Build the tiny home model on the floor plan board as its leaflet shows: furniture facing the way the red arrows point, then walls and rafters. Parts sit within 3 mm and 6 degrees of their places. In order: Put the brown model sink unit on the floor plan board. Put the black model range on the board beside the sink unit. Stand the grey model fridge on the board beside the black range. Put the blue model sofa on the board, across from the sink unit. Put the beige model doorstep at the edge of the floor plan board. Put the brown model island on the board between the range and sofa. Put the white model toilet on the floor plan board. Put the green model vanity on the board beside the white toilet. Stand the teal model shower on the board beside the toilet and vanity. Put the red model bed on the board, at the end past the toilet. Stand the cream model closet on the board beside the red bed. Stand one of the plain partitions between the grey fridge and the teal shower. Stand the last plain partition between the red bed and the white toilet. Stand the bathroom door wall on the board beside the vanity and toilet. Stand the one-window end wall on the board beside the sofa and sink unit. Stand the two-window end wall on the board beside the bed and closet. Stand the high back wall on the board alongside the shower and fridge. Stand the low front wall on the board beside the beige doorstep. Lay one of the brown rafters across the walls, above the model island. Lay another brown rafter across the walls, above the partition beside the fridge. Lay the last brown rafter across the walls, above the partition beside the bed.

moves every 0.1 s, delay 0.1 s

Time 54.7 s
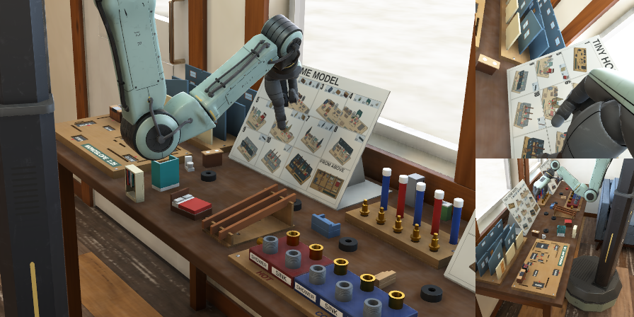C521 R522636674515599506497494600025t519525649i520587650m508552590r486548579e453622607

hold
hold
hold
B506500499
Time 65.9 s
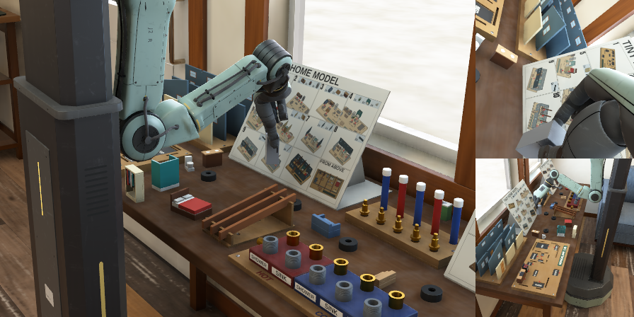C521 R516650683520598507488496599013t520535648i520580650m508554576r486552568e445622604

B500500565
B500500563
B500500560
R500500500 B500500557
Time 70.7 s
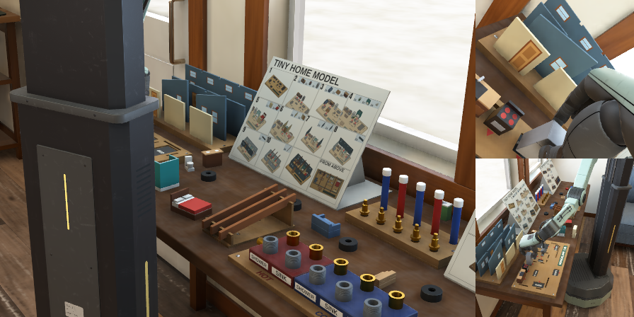C521 R423661772515597483581498558013t519535648i520580650m508554576r486552567e425597681

R501502504492502501500
R501502502495501501500
R500502501
R501502502
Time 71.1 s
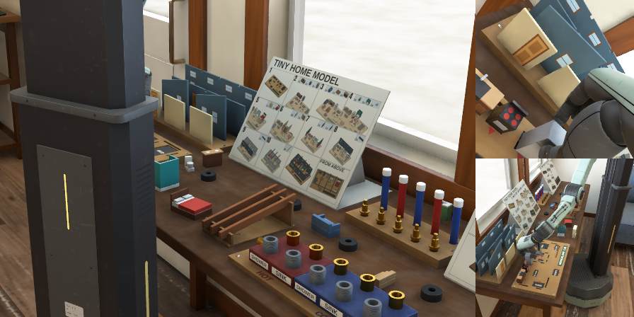C521 R424662774513595473583505556013t519535648i520580650m508554576r486552567e424589689

R501500504
R501501503502500500500
R500501501504500499500
R499502495508500498500
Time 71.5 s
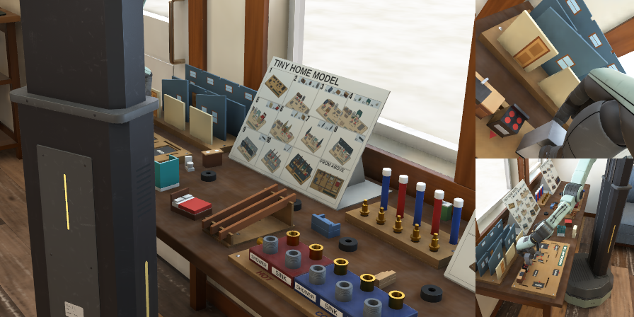C521 R424663775513596475583503556013t518535648i520580650m508554576r486552567e424588690

R499502490512500498500
R499502491509500499500
R500502495t502509498i501491498
hold
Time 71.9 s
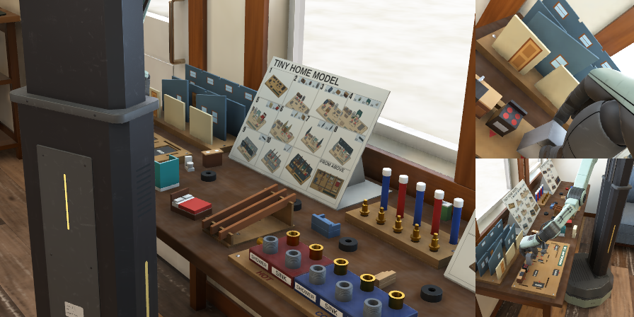C521 R423663772515598488583495556013t519535648i520580650m508554576r486552567e425597681

hold
Rt502507499i501493499
R500501499t500502500i500498500
Rt499500500i500501500
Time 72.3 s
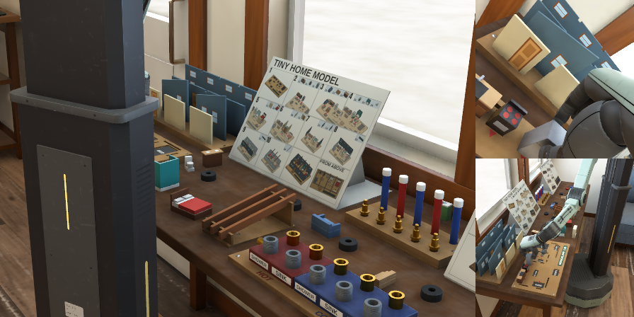C521 R423663772515598487583494556013t519535649i520580650m508554576r486552567e426598680

Rt500499500
Ri500501500
Rt500499500
Rt500497500i500503500
Rt500492500i499506500m500499504r500499504
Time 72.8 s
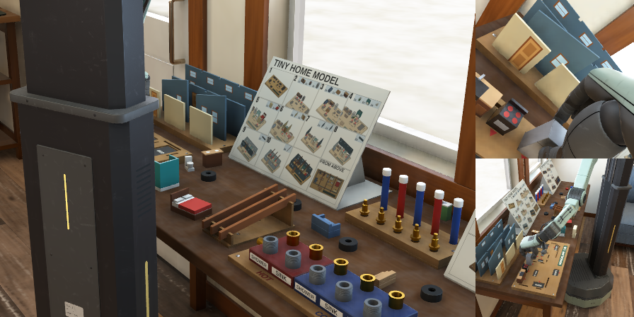C521 R423664772515598487583495556015t519534649i520582650m508554576r486552567e426598680

Rm500499507r500497507
Ri500502500m500500507r500497509
Rm500500507r500498508
Ri500499500m500500503
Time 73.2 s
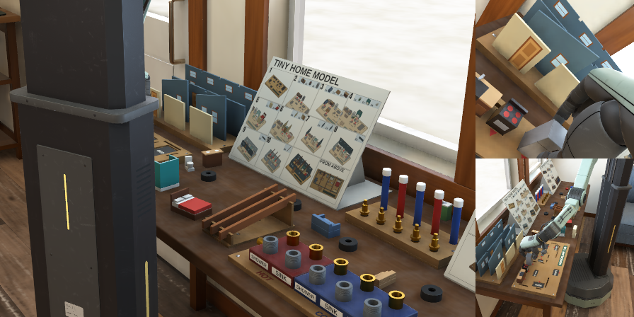C521 R423664772515598487583495556025t519526649i519587650m508553582r487549574e426598680

R500499500m500500503r500500503
R500496500m499500503
R500491500r500500501
R500486500
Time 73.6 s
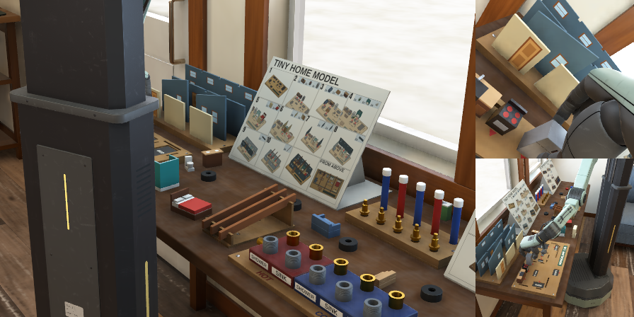C521 R423663772515598487583495556025t519526649i519587650m508553587r487548579e426598680

R500483500m500500502
R501485500
R501489500
hold
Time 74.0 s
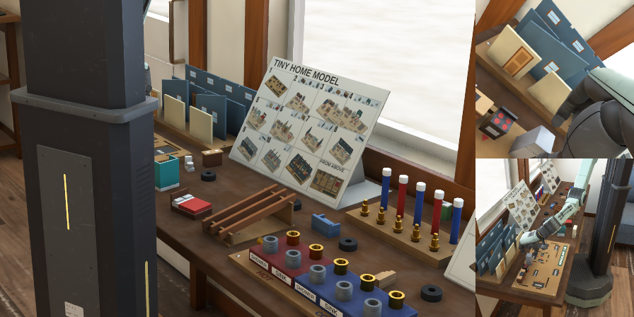C521 R423656772515598487583495556025t519526649i520587650m508553589r487548579e426598680

R500499500
hold
hold
R503494496500498500500t501497500i500503500
R508490492500497500500t501493500i500506500
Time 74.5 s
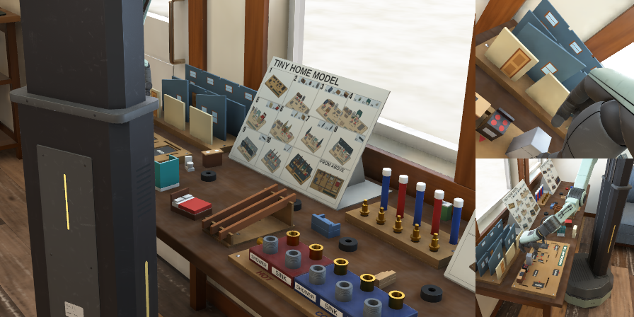C521 R424655772515598487583495556025t519526649i520587650m508553589r487548579e426598680

R516491485500495500500t501490500i500509500
R523492479500493500500t500489500i500511500
R528494474501492501500t500490500i500510500
R530495471501491501500
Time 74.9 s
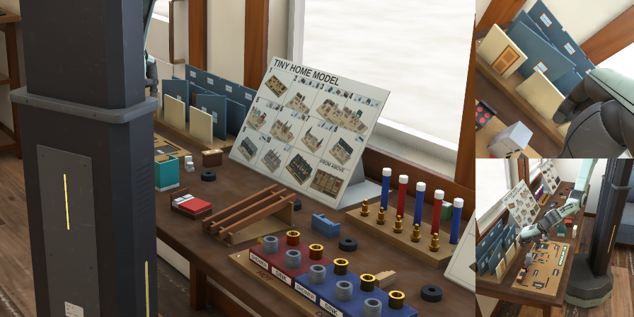C521 R430651766516598489578495562039t520516649i520596650m508553590r487548579e431606671

R533496469500491501500
R536496467500490500500
R538496465500488500500
R539496464501488501500
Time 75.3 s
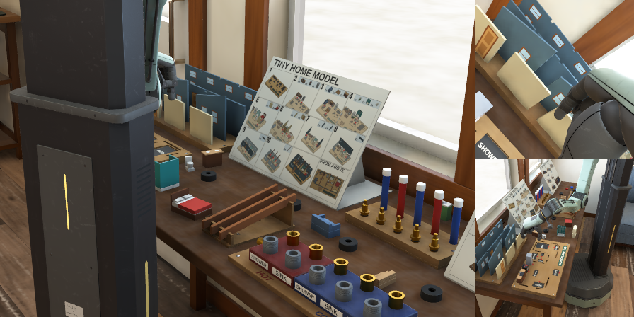C521 R444648753515599492568495573048t520510649i520602650m508553590r487548579e442617652

R539495464501489501500
R539495463500489501500
R538496464500488501500
R538497464500488501500
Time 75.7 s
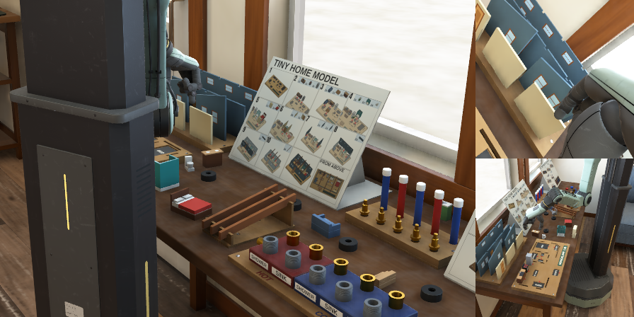C521 R461646736514599497553495584048t520510649i520602650m508553590r487548579e450622631

R537497463500489501500
R533498465500490501500
R530499468500491501500
R528500471500491500500
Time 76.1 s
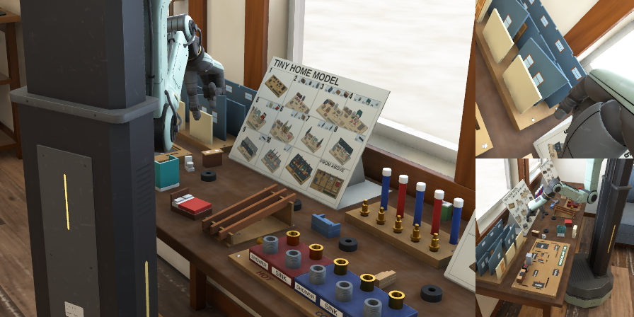C521 R477645721512599500538496593048t520510649i520602650m508553590r487548579e451623613

R526500472500491500500
R525501472500492501500
R524502472500492501500
R523502472499492500500
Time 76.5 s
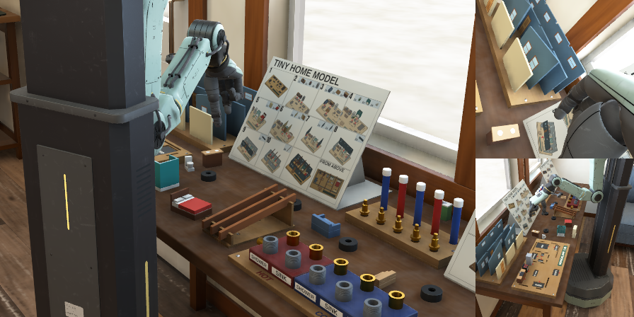C521 R489645708510599502524495597048t520510649i520602650m508553590r487548579e445622605

R522502473499493500500
R521503473499493501500
R521504472499492501500
R522504471499492501500
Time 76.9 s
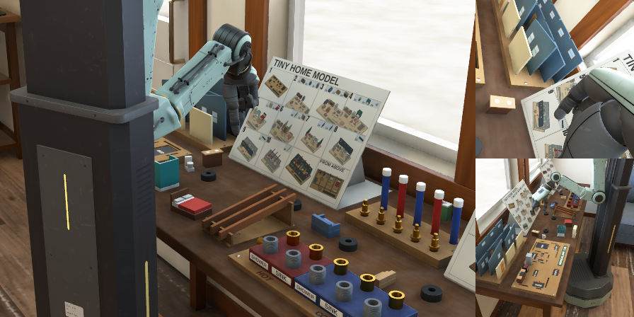C521 R498646695509600504512495599048t520510649i520602650m508553590r487548579e439621605

R523505470499492501500
R522506469499492500500
R522507467498491501500
R523508465498490501500
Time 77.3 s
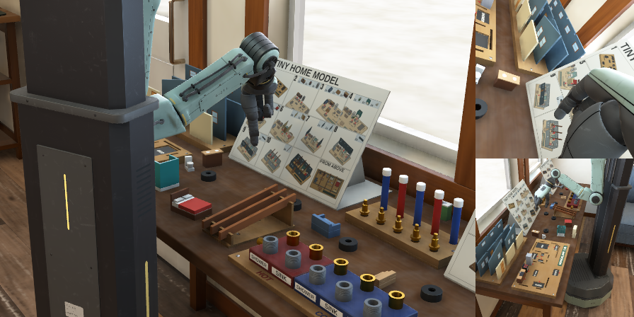C521 R508648682507600505500495600049t520510649i520602650m508553590r487548579e438622611

R523508465498491501500
R515505477498494501500
R506502492
hold
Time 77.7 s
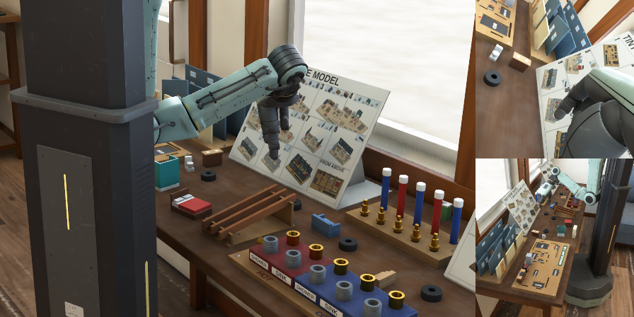C521 R517650668505600506487495599049t520510649i520602650m508553590r487548579e444622617

hold
hold
R500501500
Re499495500
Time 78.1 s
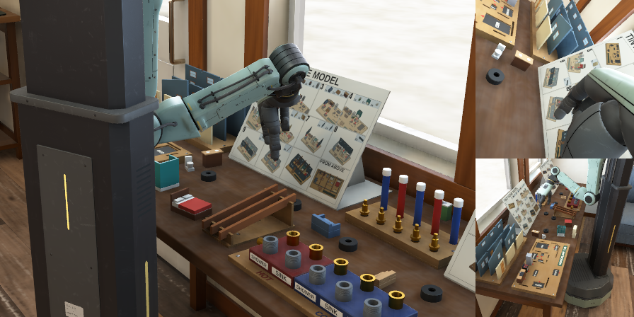C521 R517651668505600504486496599049t520510649i520602650m508553590r487548579e444623617

Re498491499
Re497488499
Re496486499
Re496483499
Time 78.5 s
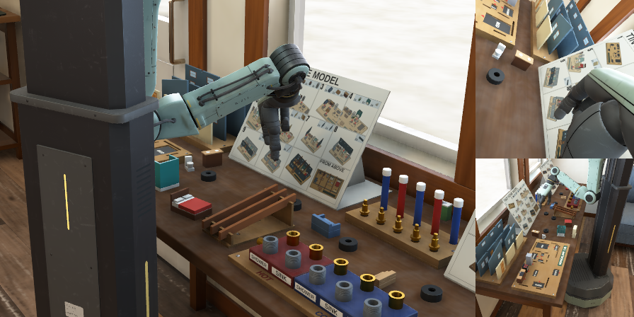C521 R517651668505600504486497599049t520510649i520602650m508553590r487548579e443619616

R500501500e495481499
Re495480499
Re496480499
Re497480499
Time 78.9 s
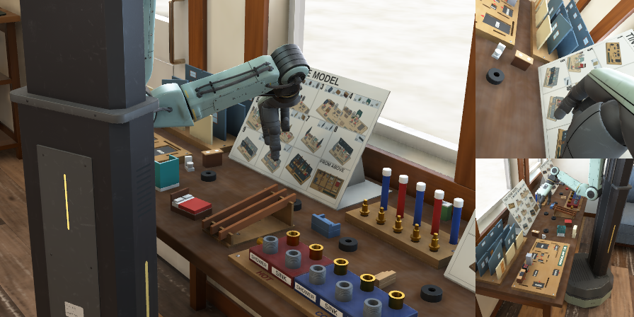C521 R517651668505600504486497599049t520510649i520602650m508553590r487548579e441611616

Re497480499
Re497480499
Re498481499
R500499500e499483500
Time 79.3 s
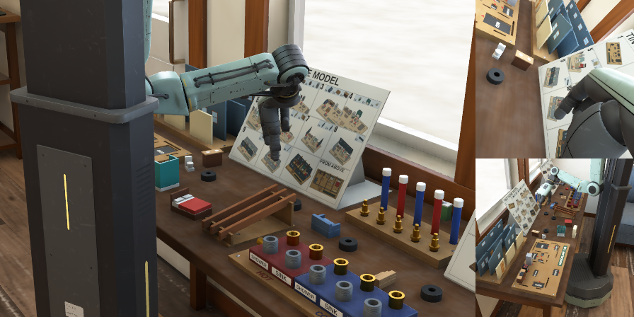C521 R517651668505600504486497599049t520510649i520602650m508553590r487548579e440602616

Re499486500
Re499489500
hold
Re500496500
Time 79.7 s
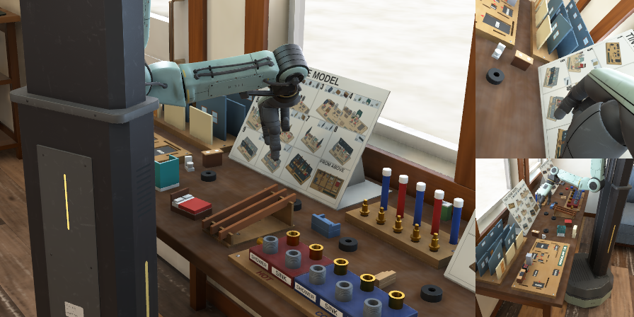C521 R517651668505600504487497599049t520510649i520602650m508553590r487548579e440596616

hold
hold
hold
hold
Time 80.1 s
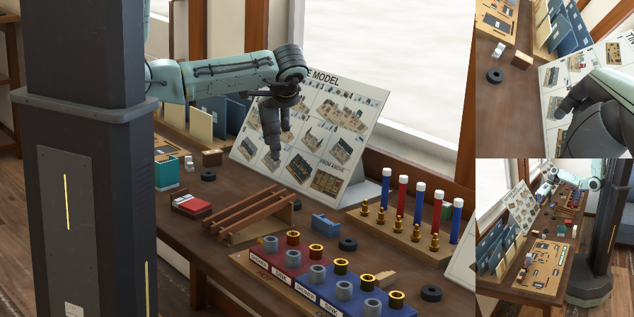C521 R517651668505600504487497599049t520510649i520602650m508553590r487548579e440595616

R511503480499495501500
R522508461499490502500
R528510455499489502500
R529510455499488502500
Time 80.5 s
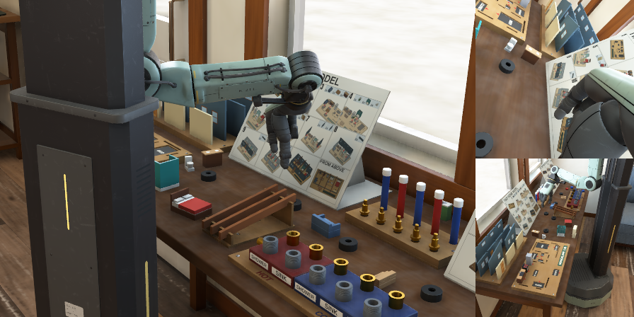C521 R523653657503600504477497597049t520510649i520602650m508553590r487548579e445596618

R528510456498488501500
R527510456498488501500
R527510456498488502500
R527510456497488501500
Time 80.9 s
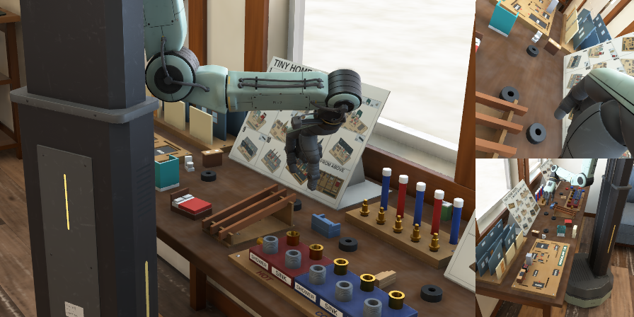C521 R534658638501600504460496592049t520510649i520602650m508553590r487548579e463595618

R524514461497489501500
R520518468498492501500
R512518480498495500500
R505516491
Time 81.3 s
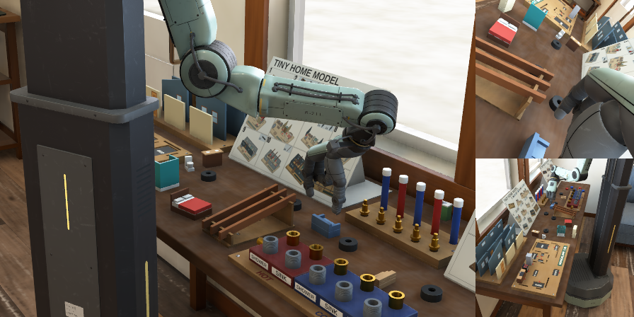C521 R544665622498600503448497585049t520510649i520602650m508553590r487548579e481591613

R501509498499499500500
hold
hold
hold
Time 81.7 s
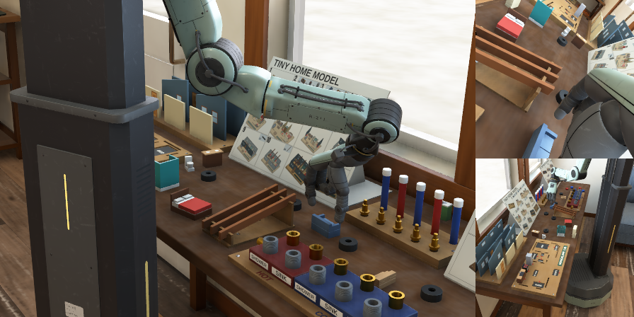C521 R544668621498600502446498584049t520510649i520602650m508553590r487548579e485590612

R501504500
R501509501
R501513501
R500515501500499499500
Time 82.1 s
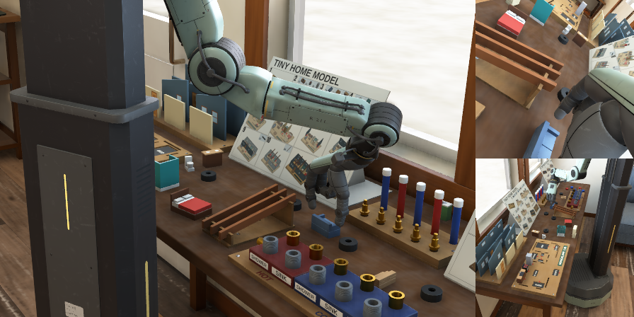C521 R545671621498600502446498584049t520510649i520602650m508553590r487548579e486590612

R500513500
R500509500
R500504500
hold
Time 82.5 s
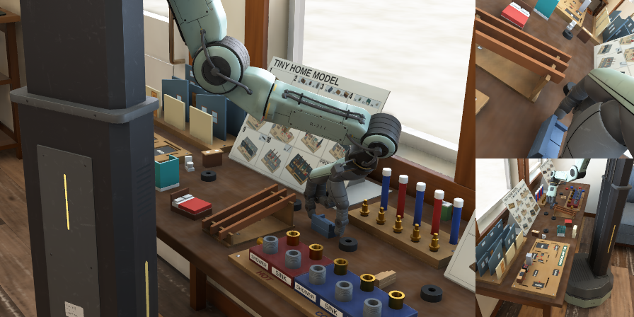C521 R545676621499600502446498584049t520510649i520602650m508553590r487548579e488589612

R500500500
Rt500504500i500497500
Rt500506500i500496500
Ri500496500
Rt500505500i500496500
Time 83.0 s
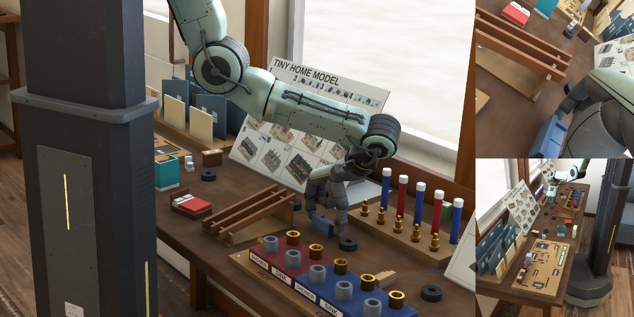C521 R545677621499600502446498584043t520514649i520599650m508553590r487548579e488589612

Rt500504500i500495500
Rt500504500i500495500
Rt500504500i500495500
Rt499500500i500499500
Rt500504499i500495499m500499499r500500499
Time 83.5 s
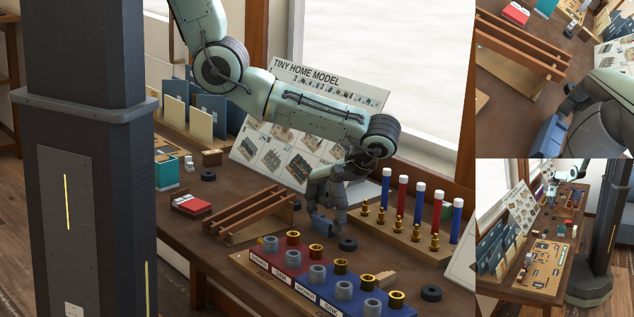C521 R545677621499600502446498584037t520518649i520595650m508553590r487548579e488589612

Rt501508499i501492499m500500496r500500496
Rt501510499i501490499
Rm500500496r500500496
R500496500t501511499i501490499m500500496r500500497
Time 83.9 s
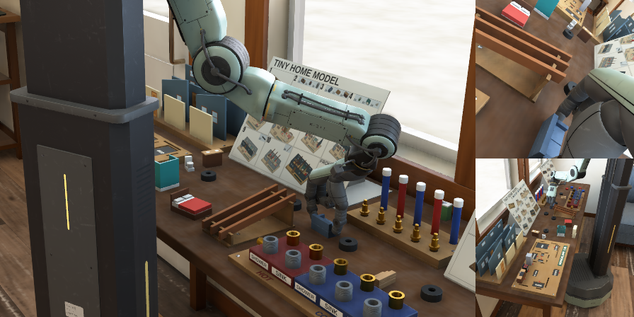C521 R545677621499600502446498584035t520519649i520593650m508553586r487548576e488589612

R500489500r500500497
R500485500m500500496r500501497
R500485500
R499489500t500511499m500500496r500501497
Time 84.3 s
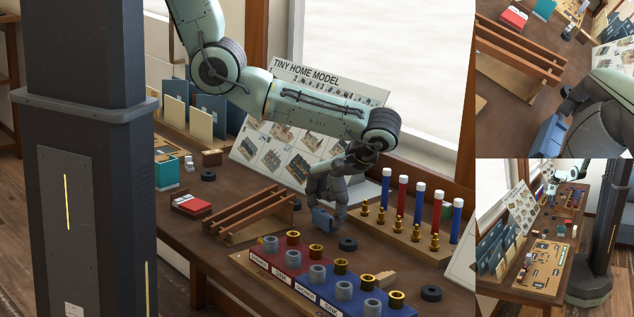C521 R545672621499600502446498584035t520519649i520593650m508553582r487549573e486590612

R499495500
R500499500m500500497r500501497
Rm500501497
hold
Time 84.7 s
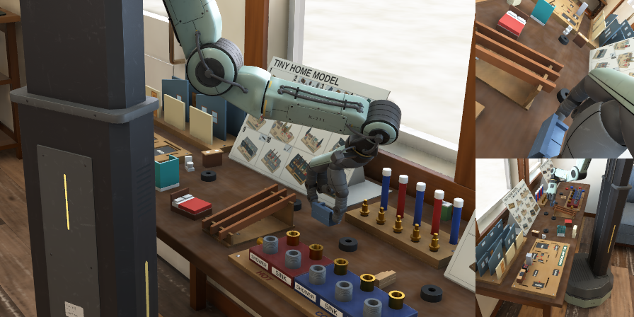C521 R545670621499600502446498584035t520519649i520593650m508553578r487550569e485590612

R500495501r500502499
R499488502500501500500
R495480508500502500500
R490472518500504500500
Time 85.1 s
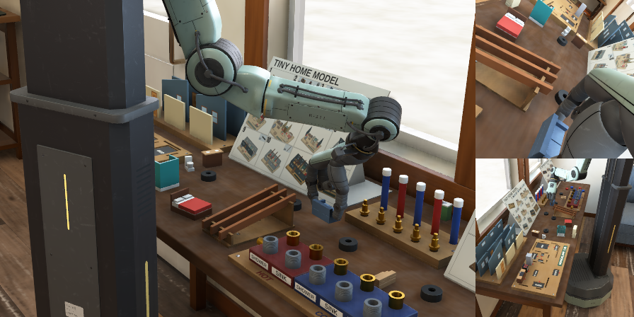C521 R545668621499600502446498584035t520519649i520593650m508554576r486551568e484590613

R483470529500506501500
R478473537500508501500
R475479542501509500500
R473483545501509500500
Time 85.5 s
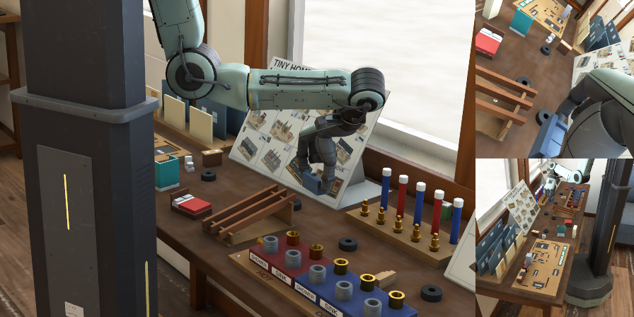C521 R538655633499600501454499589035t520519649i520593650m508554576r486552567e472594616

R473485546501510501500
R474486546501510501500
R473486546501510500500
R473485546502510500500
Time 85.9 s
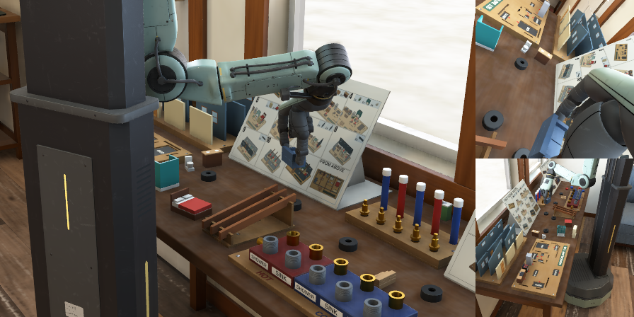C521 R527647653499600500467499594035t520519649i520593650m508554576r486552567e457596619

R473485545502510500500
R472486545502510500500
R472488544502510500500
R472489542501509500500
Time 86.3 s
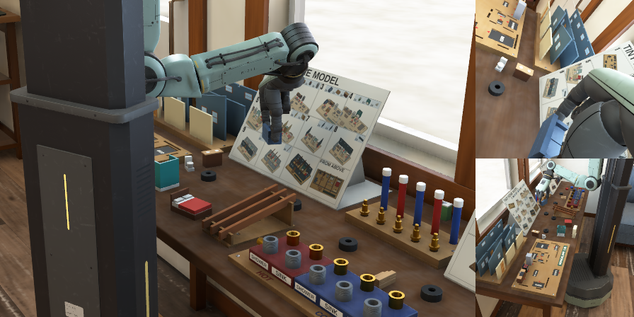C521 R515641673500600500482500598035t520519649i520593650m508554576r486552567e445595616

R472490541502509501500
R473492538502509501500
R473493536502509500500
R472494536502508500500
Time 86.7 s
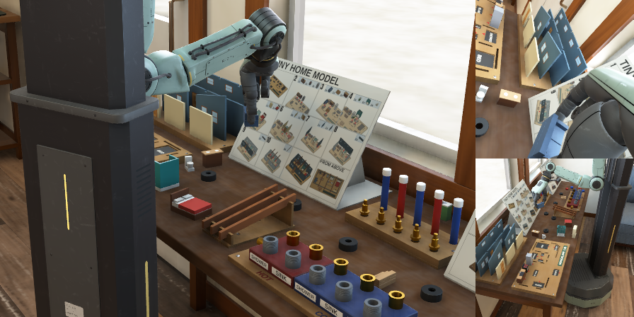C521 R503637691499600500496500600035t520519649i520593650m508554576r486552567e441595611

R471495536501508500500
R471496535501509500500
R471497534502509500500
R471498533502508500500
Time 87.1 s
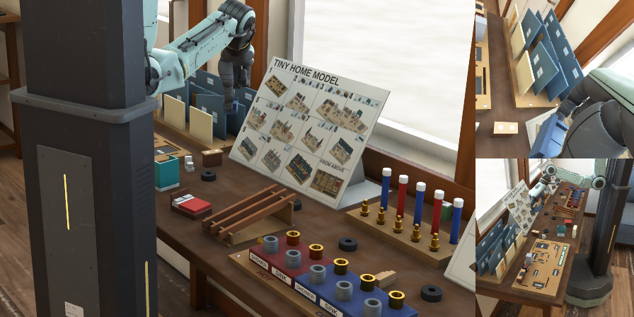C521 R492634705500600500507500600035t520519649i520593650m508554576r486552567e444595608

R469499533501508500500
R467500534501509501500
R465501535501509501500
R463502535501509500500
